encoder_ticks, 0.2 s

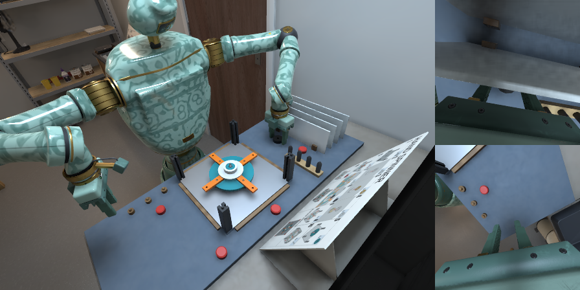R joints 129 76 -108 117 -119 117 -68, 422 -373 999, 0 1 -100, 94 -35 0, 30. L joints 109 59 -119 119 -120 81 -54, 429 278 832, 0 0 -100, 100 -2 0, 56. Torso joints 259. Base. Camera 893 -313 1452, -65 40 -65, 62 78 -13
3514,2910,819,3376,697,3374,1271,30,3290,2720,693,3402,678,2969,1432,56,259,0,0,2048

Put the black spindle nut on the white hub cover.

3514,2910,819,3376,697,3374,1271,30,3289,2720,693,3403,678,2969,1433,16,259,0,0,2048
